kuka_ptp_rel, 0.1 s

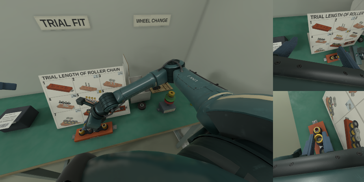R joints 82 26 -103 113 -125 40 33, 413 72 87, 26 62 -74, 93 -38 1, 21. L joints 110 69 -90 110 -80 61 6, 512 244 333, 56 -43 -71, -61 -80 1, 110. Torso joints 395. Base. Head -29 42. Camera 103 -40 509, 65 -35 -67, -48 -88 0

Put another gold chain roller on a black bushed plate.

R: PTP_REL {A1 -0.22, A2 -0.27, A3 -0.96, A4 -0.48, A5 -1.03, A6 -0.85, A7 0.65}
R: GRIP(0.2)
